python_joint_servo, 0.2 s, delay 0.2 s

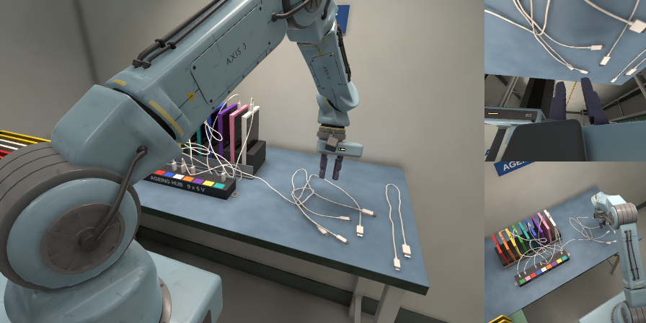R joints 21 54 1 81 -28 72 -54, 572 -209 924, -30 0 -95, 31 -95 -10, 23. Torso joints 594. Camera -77 -248 1271, 82 34 -45, 38 -92 0
arm.servo_j([0.364, 0.945, 0.022, 1.419, -0.486, 1.256, -0.940])
arm.gripper.move(0.023)
torso.move(0.594)

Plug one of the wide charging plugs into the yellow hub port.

arm.servo_j([0.309, 1.060, -0.079, 1.257, -0.545, 1.417, -0.840])
